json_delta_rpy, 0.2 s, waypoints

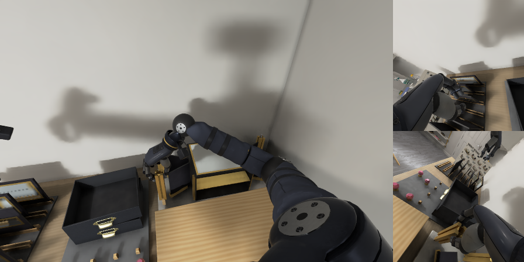R 523 -255 190, 0 -1 -100, 52 86 -1, 22, tips 16 27 124, 23 64 125, 7 63 125, -10 43 56, -22 41 51. L 702 126 310, 5 2 -100, -99 -10 -6, 17, tips 15 -31 125, 24 -63 126, 6 -63 126, -10 -40 66, -22 -39 59. Base. Head -43 35. Camera 115 -60 689, 60 -56 -57, -68 -73 0

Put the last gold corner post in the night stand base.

{"right": {"position": {"x": 0.2, "y": -0.1, "z": -30.2}, "rotation": {"roll": 0.0, "pitch": -0.1, "yaw": 0.0}, "grip": 0.07, "thumb": {"thumb_x": 1.0, "thumb_y": 22.0, "thumb_z": -7.0}, "index": {"index_x": -1.4, "index_y": -12.3, "index_z": -4.0}, "middle": {"middle_x": -0.7, "middle_y": -10.5, "middle_z": -4.2}, "ring": {"ring_x": -0.1, "ring_y": 0.2, "ring_z": -0.1}, "little": {"little_x": 0.4, "little_y": 0.0, "little_z": 0.0}}, "left": {"position": {"x": 0.1, "y": 0.3, "z": -0.1}, "index": {"index_x": 0.0, "index_y": -0.1, "index_z": 0.0}, "middle": {"middle_x": 0.0, "middle_y": -0.5, "middle_z": 0.0}, "ring": {"ring_x": 0.0, "ring_y": 0.0, "ring_z": -0.1}, "little": {"little_x": 0.2, "little_y": 0.0, "little_z": 0.1}}}
